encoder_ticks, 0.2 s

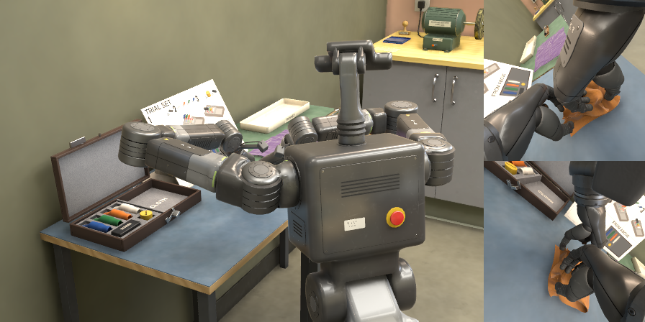R joints 100 19 -91 112 59 -68 58, 446 71 37, 0 0 -100, 75 66 -1, 27, tips 15 26 124, 21 68 125, 4 68 125, -13 67 122, -28 70 110. L joints 116 49 -111 116 74 -47 37, 499 124 37, -1 0 -100, -79 61 1, 27, tips 15 -26 124, 24 -68 125, 6 -68 125, -10 -40 66, -22 -39 60. Torso joints 184. Base. Camera -1264 649 862, 89 -26 -37, -29 -96 -2
3181,2266,1016,3326,2723,1276,2712,27,15,26,124,21,68,125,4,68,125,-13,67,122,-28,70,110,3363,2604,791,3367,2895,1518,2474,27,15,-26,124,24,-68,125,6,-68,125,-10,-40,66,-22,-39,60,184,0,0,2048

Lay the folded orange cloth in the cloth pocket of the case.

3204,2271,1038,3331,2757,1256,2706,26,15,27,124,21,68,125,4,68,125,-13,68,122,-28,70,109,3385,2602,809,3365,2940,1497,2449,49,15,-14,124,24,-80,125,6,-80,125,-10,-40,66,-21,-39,60,184,0,0,2048
